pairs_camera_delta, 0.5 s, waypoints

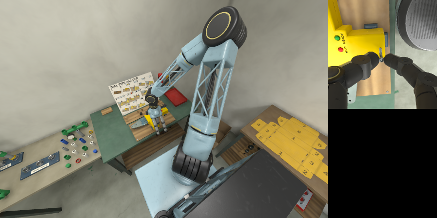R -67 100 914, 2 68 74, 45 65 -61, 6, tips 0 -17 175, 30 116 163, 0 12 178, -30 116 164. Base. Camera 876, 0 -63 -77

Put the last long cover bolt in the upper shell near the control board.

position x=+0 y=+2 z=+3 grip=-3 thumb thumb_x=+0 thumb_y=+1 thumb_z=-1 index index_x=+0 index_y=+0 index_z=+0 middle middle_x=+0 middle_y=-2 middle_z=-1 ring ring_x=+0 ring_y=+0 ring_z=+0
